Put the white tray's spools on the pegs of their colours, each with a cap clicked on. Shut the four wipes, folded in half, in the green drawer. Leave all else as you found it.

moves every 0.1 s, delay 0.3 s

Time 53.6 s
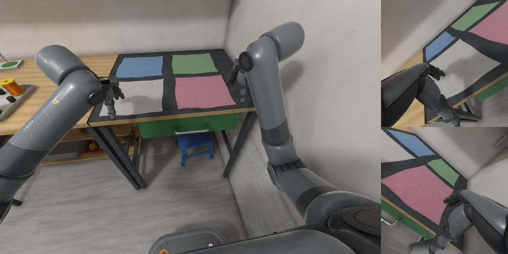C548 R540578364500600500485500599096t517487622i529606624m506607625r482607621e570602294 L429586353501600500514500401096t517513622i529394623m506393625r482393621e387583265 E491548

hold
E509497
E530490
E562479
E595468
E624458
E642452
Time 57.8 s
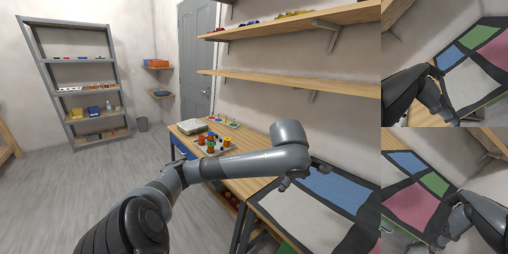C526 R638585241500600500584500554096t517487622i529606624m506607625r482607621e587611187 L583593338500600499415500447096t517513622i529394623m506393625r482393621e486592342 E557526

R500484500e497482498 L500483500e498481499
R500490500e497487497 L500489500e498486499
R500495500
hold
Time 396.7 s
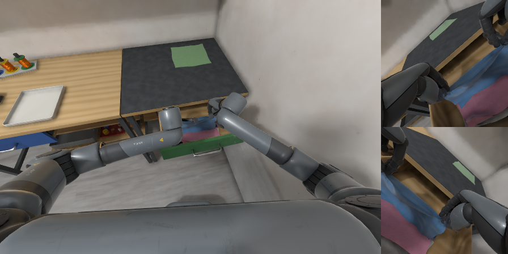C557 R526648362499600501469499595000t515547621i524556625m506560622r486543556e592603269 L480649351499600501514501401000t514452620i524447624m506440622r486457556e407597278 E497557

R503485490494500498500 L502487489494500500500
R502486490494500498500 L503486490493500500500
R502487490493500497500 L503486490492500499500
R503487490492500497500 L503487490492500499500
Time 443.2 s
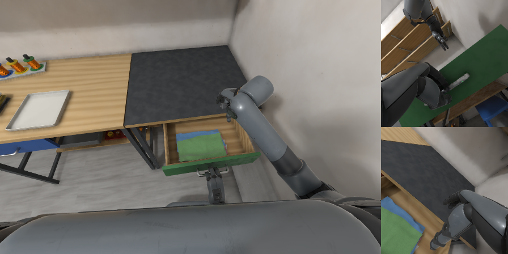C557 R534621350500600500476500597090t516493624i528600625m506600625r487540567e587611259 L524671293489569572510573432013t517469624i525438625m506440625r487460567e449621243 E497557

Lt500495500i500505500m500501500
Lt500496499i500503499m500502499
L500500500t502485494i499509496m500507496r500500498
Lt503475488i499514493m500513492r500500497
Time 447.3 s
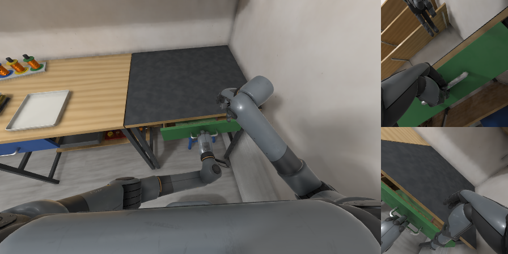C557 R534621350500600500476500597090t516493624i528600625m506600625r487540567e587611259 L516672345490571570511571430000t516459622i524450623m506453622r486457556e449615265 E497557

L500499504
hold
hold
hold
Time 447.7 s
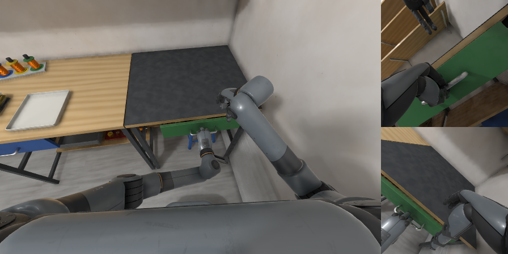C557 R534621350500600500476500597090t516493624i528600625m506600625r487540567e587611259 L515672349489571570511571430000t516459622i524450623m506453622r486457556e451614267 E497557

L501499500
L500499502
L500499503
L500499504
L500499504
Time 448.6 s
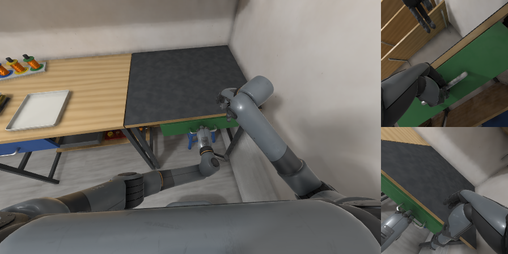C557 R534621350500600500476500597090t516493624i528600625m506600625r487540567e587611259 L515672351489571570511571430000t516459622i524450623m506453622r486457556e451614268 E497557

L500499503
L500499502
L500499502
L500499502
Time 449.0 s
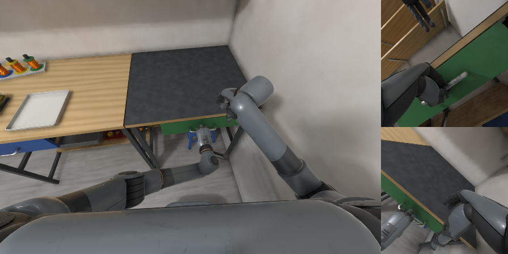C557 R534621350500600500476500597090t516493624i528600625m506600625r487540567e587611259 L514672353489571570511571430000t516459622i524450623m506453622r486457556e452613268 E497557

L501499502
L501499502
L500499502
hold
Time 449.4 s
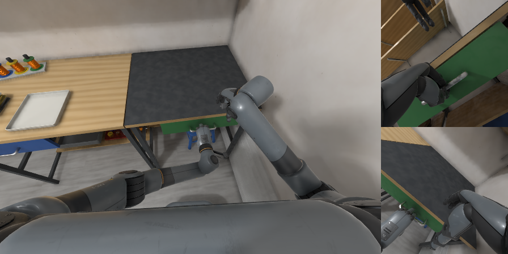C557 R534621350500600500476500597090t516493624i528600625m506600625r487540567e587611259 L514672354489571570511571430000t516459622i524450623m506453622r486457556e452613269 E497557

L501499502
L501499502
L500499502
L500499503
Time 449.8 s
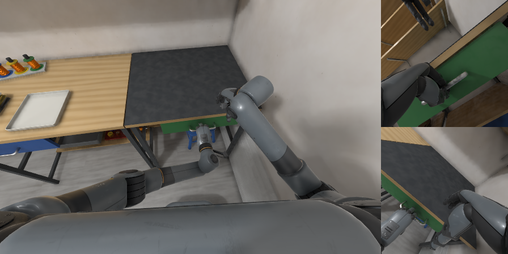C557 R534621350500600500476500597090t516493624i528600625m506600625r487540567e587611259 L514672355489571570511571430000t516459622i524450623m506453622r486457556e452613269 E497557

hold
L499498503e498498506
L499498503e497497508
L499499504e499497506
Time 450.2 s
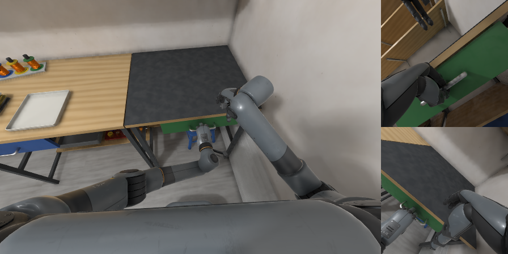C557 R534621350500600500476500597090t516493624i528600625m506600625r487540567e587611259 L514673356489571570510571430000t516459622i524450623m506453621r486457556e453613270 E497557

L500499500e500501498
hold
hold
hold
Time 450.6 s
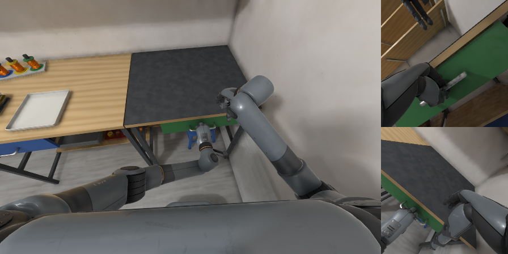C557 R534621350500600500476500597090t516493624i528600625m506600625r487540567e587611259 L514672356489571570510571430000t516459622i524451623m506453621r486457556e453612272 E497557

hold
L499499500
L500500500500500500500
hold
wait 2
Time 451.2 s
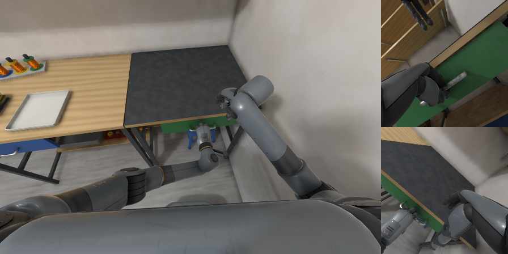C557 R534621350500600500476500597090t516493624i528600625m506600625r487540567e587611259 L514672356489570570510571430000t516459622i524450623m506453621r486457556e453612270 E497557

Lt504476489i499511495m500507496
Lt503486494i500504498m500500499r500501503
Lt502503500i501491501m500488502r500501505
Lt501515502i501485502m500481503r500502508
Lt500517502i501488501
Lt500515502i501489501m500489502r500501505
Lt500505500i500495500m500490502r500501503
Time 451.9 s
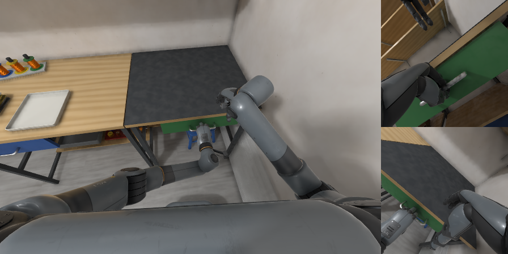C557 R534621350500600500476500597090t516493624i528600625m506600625r487540567e587611259 L514672356489570570510571431000t516459622i524448623m506450622r487458559e453612271 E497557

Lm500489502
L498501501t500498500m500489503
Li500499500m500488503
Lm500487503
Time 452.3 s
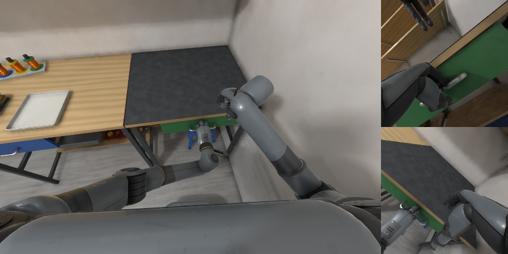C557 R534621350500600500476500597090t516493624i528600625m506600625r487540567e587611259 L515672356489570570510571431022t517475624i525434625m506439623r487460566e453612271 E497557

Lm500487503
Lm500486503
Lm500486504
Lm500486504
Lm500485504
hold
L497500503m500485503
L497496500
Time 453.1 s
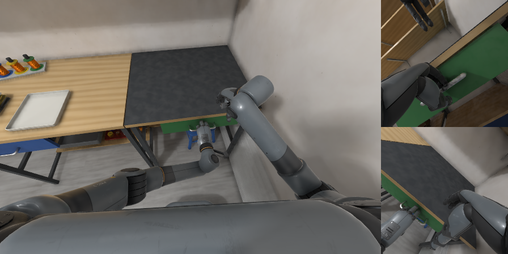C557 R534621350500600500476500597090t516493624i528600625m506600625r487540567e587611259 L515672355490570570511571431023t517473624i525433625m506435624r487460567e453612271 E497557

L497492497499500500500m500485503
L497488492
L496486488t500503500i500498500m500487501
L495486485498500500500m500493500
L494487483497500500500t500504500i500496500m500505498
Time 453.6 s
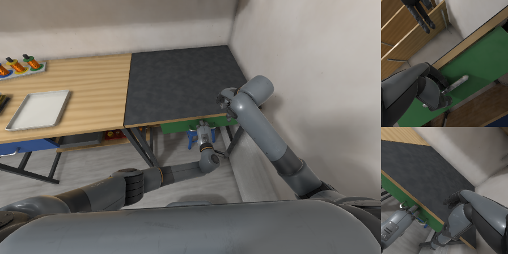C557 R534621350500600500476500597090t516493624i528600625m506600625r487540567e587611259 L515669354490570570511571430027t517473624i525433625m506428626r487460567e451613270 E497557

L492488483497500500500t500507500i501493500m500506498
L491489483497500500500t500505500i500495500m500506498
L490490483497500500500t500509500i501492500m500497499
L490490483497501500500t500503500i500498500m500500499
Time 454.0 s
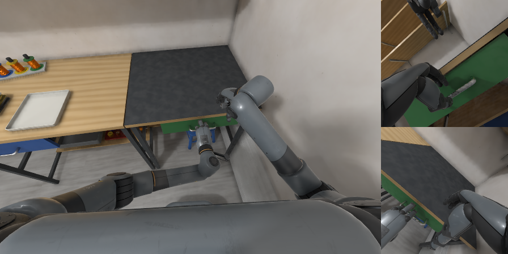C557 R534621350500600500476500597090t516493624i528600625m506600625r487540567e587611259 L513663347490573568510569428034t517477624i526430625m506421626r487460567e443615268 E497557

L489490484497501500500t500507500i501493500m500494500
L488490485497500499500t500502500i500498500m500498500
L487491485496500499500t500507500i501493500m500493500
L486492486495501500500t500502500i500498500m500498500e480498494
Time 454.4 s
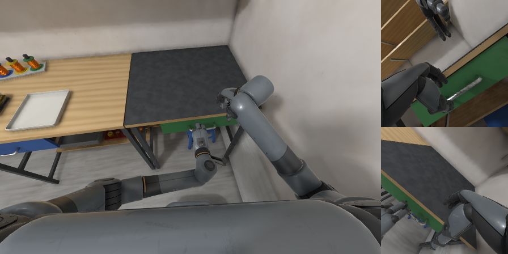C557 R534621350500600500476500597090t516493624i528600625m506600625r487540567e587611259 L510659341491575565510566425045t517484624i526423625m506422625r487460567e434616264 E497557

L485492487494501500500t500507500i501493500m500493500
L484492487494501499500t500502500i500498500m500498500
L484492487495500499500t500507500i501493500m500493500
L484492487495500500500t500503500i500498500m500498500
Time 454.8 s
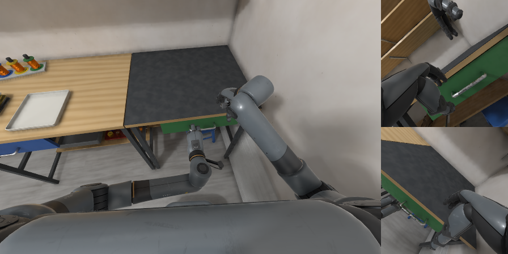C557 R534621350499600500476500597090t516493624i528600625m506600625r487540567e587611259 L504655334492579561510561421055t517489624i527417625m506417625r487460567e426616260 E497557

L485492487495501500500t500508500i501493500m500493500
L485492488495501500500t500503500i500497500m500497500
L486492489495500499500t500508500i501492500m500492500
L487494489496500499500t500504500i500497500m500496500e485494495
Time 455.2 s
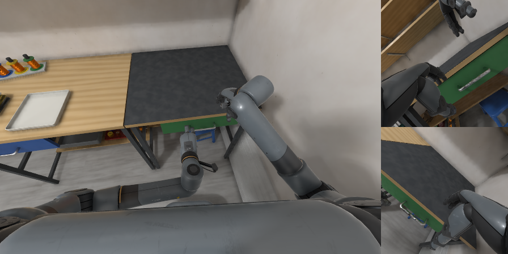C557 R534621350500600500476500597090t516493624i528600625m506600625r487540567e587611259 L497652328494585553509553416066t517495624i527412625m506412625r487460567e417615256 E497557

L490495492497501500500t500508500i501493500m500492500
L493497495
L497499497499500500500
hold
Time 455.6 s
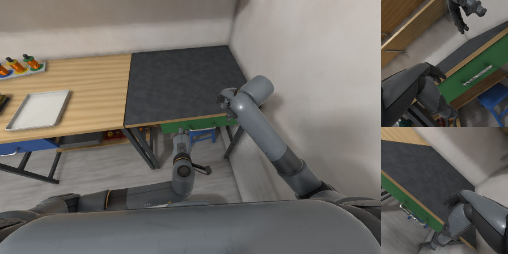C557 R534621350500600500476500597090t516493624i528600625m506600625r487540567e587611259 L491649323496588548509548413081t516502624i528405625m506405625r487460567e410612253 E497557

hold
hold
E509496
E533485
E567470
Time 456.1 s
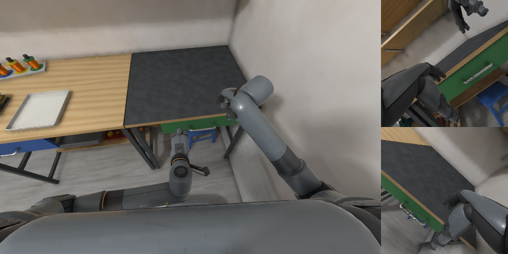C557 R534621350500600500476500597090t516493624i528600625m506600625r487540567e587611259 L490648322496589546508546412090t516507624i528400625m506400625r487460567e408612252 E497557

E600456
E623446
E633441
E627443
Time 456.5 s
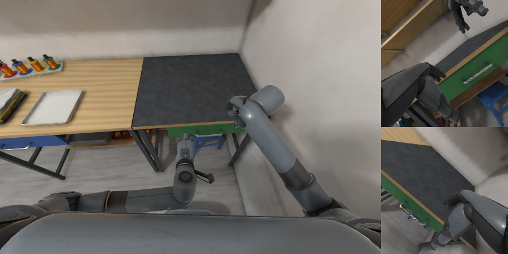C554 R547622344500600500488500599090t516493624i528600625m506600625r487540567e589612248 L500649321501589546498546411090t516507624i528400625m506400625r487460567e411612261 E504554

E606453
E572468
hold
hold
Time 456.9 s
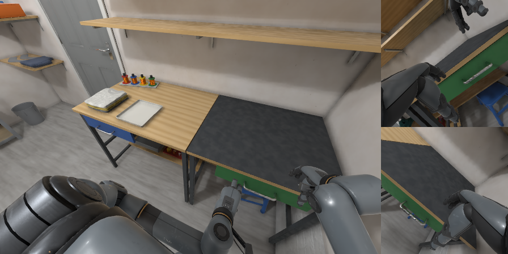C541 R598627300500600500540500592090t516493624i528600625m506600625r487540567e585617196 L546654304524589540454546425090t516507624i528400625m506400625r487460567e438617298 E534541

hold
hold
hold
hold
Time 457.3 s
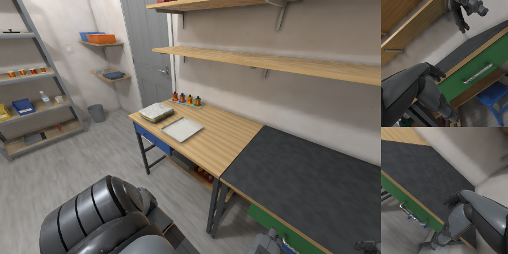C534 R612629273500600500561500579090t516493624i528600625m506600625r487540567e575619175 L563657289533589532437546438090t516507624i528400625m506400625r487460567e457620310 E548535

hold
hold
hold
hold
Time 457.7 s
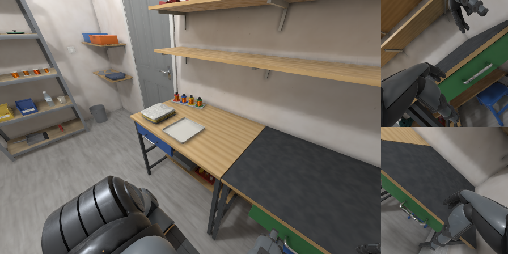C534 R613629272500600500561500579090t516493624i528600625m506600625r487540567e574619174 L563657289533589532436546439090t516507624i528400625m506400625r487460567e458620310 E549534

hold
hold
hold
hold
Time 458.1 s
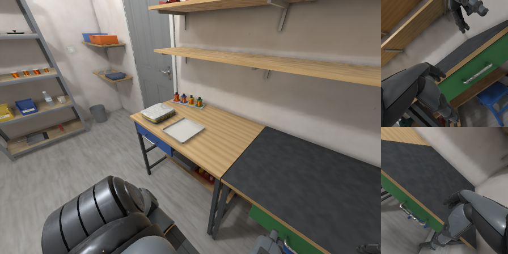C534 R613629272500600500561500579090t516493624i528600625m506600625r487540567e574619174 L563657289533589532436546439090t516507624i528400625m506400625r487460567e458620310 E549534

done
